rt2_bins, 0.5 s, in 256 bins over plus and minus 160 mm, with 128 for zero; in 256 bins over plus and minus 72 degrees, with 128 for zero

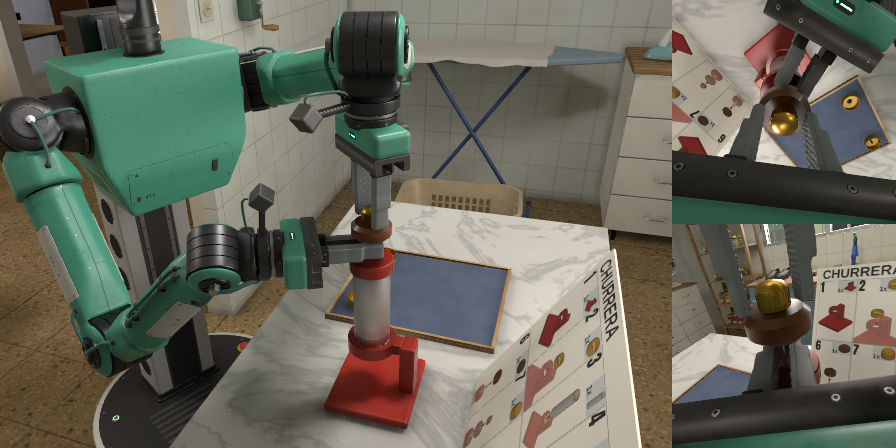R 704 -14 252, 56 83 -3, 83 -56 1, 11. L 703 -16 305, 0 0 -100, -95 30 0, 37. Base. Camera 1165 -476 633, -67 58 -47, 67 74 -3

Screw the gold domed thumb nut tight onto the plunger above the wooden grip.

0 128 128 128 128 128 128 255 128 128 128 128 128 230 169 128 128 128
